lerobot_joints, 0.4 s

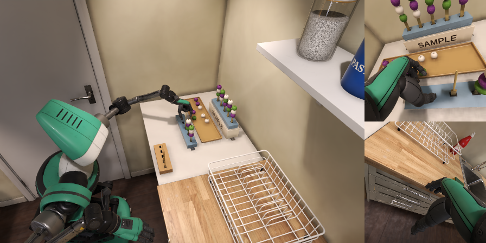R joints 79 118 -25 130 110 -74 26, 401 -356 93, 0 0 -100, 100 0 0, 96, tips 15 -12 123, 21 106 124, 4 106 125, -13 107 122, -28 104 102. L joints 97 63 -51 89 66 -80 54, 667 365 42, 15 -30 -94, -88 -47 1, 33, tips 15 -13 124, 15 -78 126, 6 -44 71, -10 -40 63, -22 -39 57. Torso joints 102. Base. Camera 541 -723 988, 7 74 -67, 100 -9 0
{"right_j1.pos": 78.6, "right_j2.pos": 118.0, "right_j3.pos": -24.9, "right_j4.pos": 130.3, "right_j5.pos": 110.2, "right_j6.pos": -73.7, "right_j7.pos": 26.1, "right_grip.pos": 100, "right_thumb_x.pos": 14.9, "right_thumb_y.pos": -12.0, "right_thumb_z.pos": 123.1, "right_index_x.pos": 21.1, "right_index_y.pos": 105.6, "right_index_z.pos": 124.2, "right_middle_x.pos": 3.9, "right_middle_y.pos": 106.3, "right_middle_z.pos": 125.3, "right_ring_x.pos": -12.5, "right_ring_y.pos": 106.7, "right_ring_z.pos": 121.6, "right_little_x.pos": -28.2, "right_little_y.pos": 104.4, "right_little_z.pos": 102.2, "left_j1.pos": 96.8, "left_j2.pos": 63.1, "left_j3.pos": -50.9, "left_j4.pos": 89.2, "left_j5.pos": 66.3, "left_j6.pos": -80.1, "left_j7.pos": 54.4, "left_grip.pos": 34, "left_thumb_x.pos": 15.2, "left_thumb_y.pos": -12.7, "left_thumb_z.pos": 124.2, "left_index_x.pos": 15.5, "left_index_y.pos": -77.7, "left_index_z.pos": 125.6, "left_middle_x.pos": 6.5, "left_middle_y.pos": -43.9, "left_middle_z.pos": 70.6, "left_ring_x.pos": -10.3, "left_ring_y.pos": -40.4, "left_ring_z.pos": 62.7, "left_little_x.pos": -21.7, "left_little_y.pos": -39.0, "left_little_z.pos": 57.0, "t1.pos": 101.6, "forward.pos": 0.0, "left.pos": 0.0, "turn_left.pos": 0.0}

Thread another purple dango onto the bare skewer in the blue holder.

{"right_j1.pos": 78.6, "right_j2.pos": 118.0, "right_j3.pos": -24.7, "right_j4.pos": 130.2, "right_j5.pos": 110.3, "right_j6.pos": -73.9, "right_j7.pos": 26.1, "right_grip.pos": 100, "right_thumb_x.pos": 14.9, "right_thumb_y.pos": -12.0, "right_thumb_z.pos": 123.1, "right_index_x.pos": 21.1, "right_index_y.pos": 105.6, "right_index_z.pos": 124.3, "right_middle_x.pos": 3.9, "right_middle_y.pos": 106.3, "right_middle_z.pos": 125.3, "right_ring_x.pos": -12.6, "right_ring_y.pos": 106.7, "right_ring_z.pos": 121.6, "right_little_x.pos": -28.2, "right_little_y.pos": 104.3, "right_little_z.pos": 102.2, "left_j1.pos": 100.7, "left_j2.pos": 60.2, "left_j3.pos": -55.4, "left_j4.pos": 79.0, "left_j5.pos": 56.7, "left_j6.pos": -80.9, "left_j7.pos": 63.1, "left_grip.pos": 33, "left_thumb_x.pos": 15.2, "left_thumb_y.pos": -13.9, "left_thumb_z.pos": 124.3, "left_index_x.pos": 15.5, "left_index_y.pos": -78.6, "left_index_z.pos": 125.6, "left_middle_x.pos": 6.5, "left_middle_y.pos": -43.2, "left_middle_z.pos": 73.8, "left_ring_x.pos": -10.3, "left_ring_y.pos": -40.4, "left_ring_z.pos": 65.6, "left_little_x.pos": -21.4, "left_little_y.pos": -39.0, "left_little_z.pos": 59.8, "t1.pos": 100.7, "forward.pos": -0.1, "left.pos": 0.0, "turn_left.pos": 0.0}
